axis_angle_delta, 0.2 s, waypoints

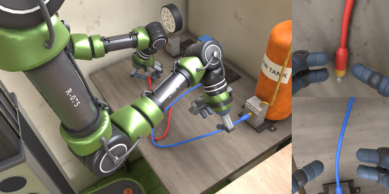R 448 -143 122, 4 11 -99, -10 99 10, 38, tips 0 -29 129, 12 27 130, -12 27 130. L 401 244 21, 17 10 -98, -93 35 -12, 26, tips 0 22 129, 12 -21 130, -12 -21 130. Base. Camera 111 -561 794, 22 66 -72, 91 -41 -11

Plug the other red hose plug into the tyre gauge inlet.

right position: 0.0 0.0 0.0; gripper: 3.9; thumb: 0.0 0.0 0.0; index: 0.0 0.0 0.0; middle: 0.0 0.0 0.0
left position: 0.0 -0.1 -1.7; rotation: 0.07 1.00 0.00 2.1; gripper: 2.8; thumb: 0.0 0.2 0.1; index: 0.0 -0.1 0.1; middle: 0.0 -0.1 0.1
